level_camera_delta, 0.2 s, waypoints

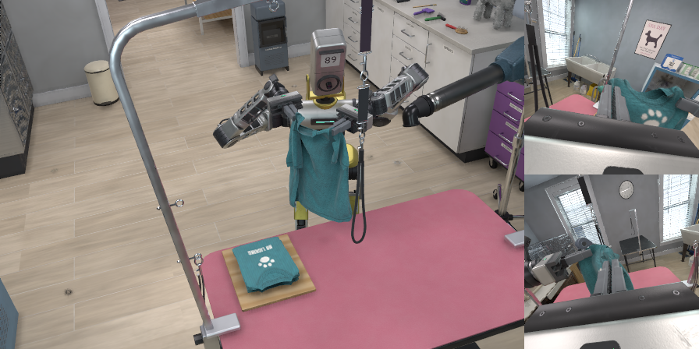R 43 809 1482, 31 2 -95, -95 4 -30, 4. L 155 814 1385, -75 2 -66, -66 -3 75, 4. Base. Camera 2189, -4 57 82, 100 8 0

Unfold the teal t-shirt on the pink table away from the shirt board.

R492512469500500502496 L466513448499498496501 B500500500
